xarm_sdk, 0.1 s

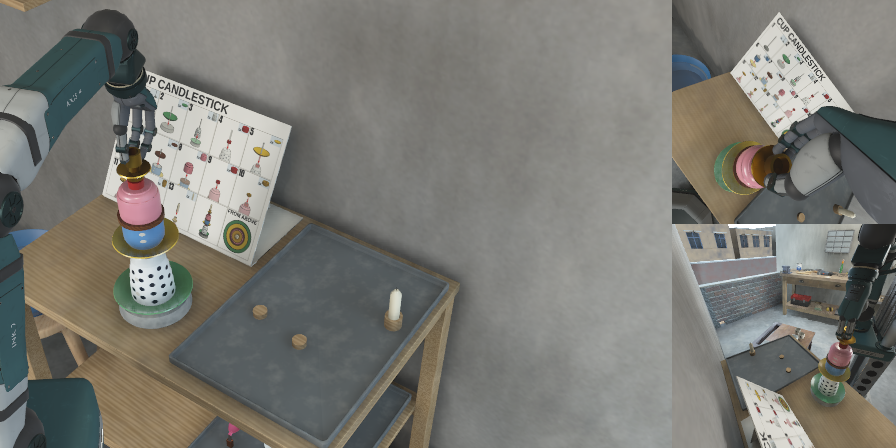R 197 472 354, -17 -30 -94, 37 86 -34, 26, tips 14 26 124, 24 66 125, 7 68 125. Base. Camera 422 -650 1121, 8 76 -64, 100 -9 3
arm.set_servo_cartesian([196.8, 472.1, 354.4, -160.2, -1.8, 155.9])
arm.set_gripper_position(227)
arm.move_thumb(14.3, 26.2, 124.1)
arm.move_index(23.7, 65.7, 124.9)
arm.move_middle(6.5, 68.1, 125.0)
base.move(0.0, 0.0, 0.0)

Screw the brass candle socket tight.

arm.set_servo_cartesian([197.8, 470.0, 353.4, -160.3, -11.0, 127.8])
arm.set_gripper_position(92)
arm.move_thumb(15.8, 36.8, 121.2)
arm.move_index(23.0, 64.5, 124.3)
arm.move_middle(6.5, 62.0, 122.9)
